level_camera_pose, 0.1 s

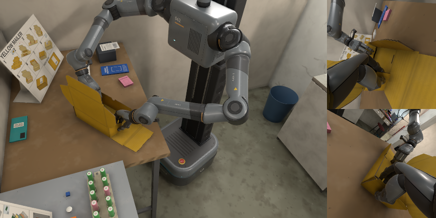R -327 896 908, -17 96 -21, 82 2 -57, 33, tips 17 25 123, 26 75 125, 6 74 124, -13 41 63. L -167 911 737, -47 86 -20, 54 10 -83, 0, tips 16 -42 121, 24 -56 125, 6 -54 124, -13 -52 120. Base. Camera 1743, 4 72 69, 100 -5 0
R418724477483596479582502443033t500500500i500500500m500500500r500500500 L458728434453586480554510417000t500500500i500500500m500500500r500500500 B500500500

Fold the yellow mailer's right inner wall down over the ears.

R418724477483596480582502443017t500503499i499494499m500498500 L458729434454586480554509417000t504476489i499520491m500508496r500503499
